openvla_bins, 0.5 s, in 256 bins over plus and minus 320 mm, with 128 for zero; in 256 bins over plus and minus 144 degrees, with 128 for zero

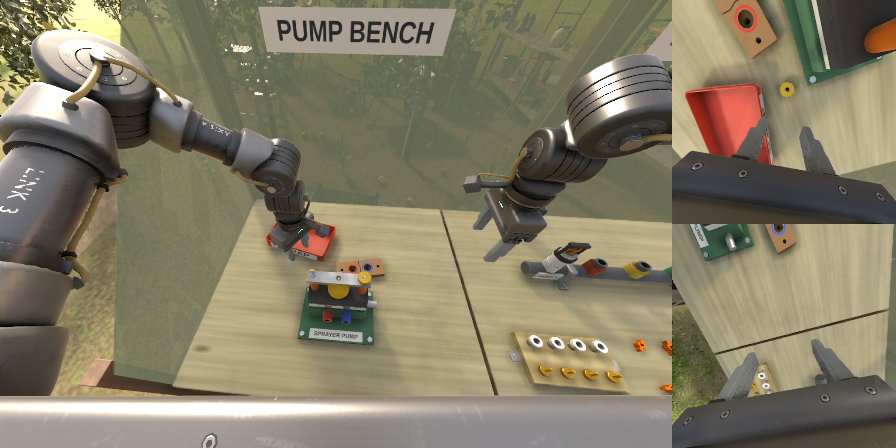R 322 35 484, 0 64 77, 12 -76 64, 74. L -107 74 637, 0 64 77, -61 60 -51, 46. Base. Head 0 50. Camera 649, 0 -64 -77

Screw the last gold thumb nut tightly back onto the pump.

128 128 128 128 128 128 172 133 137 134 128 140 141 106 128 128 128 128 128
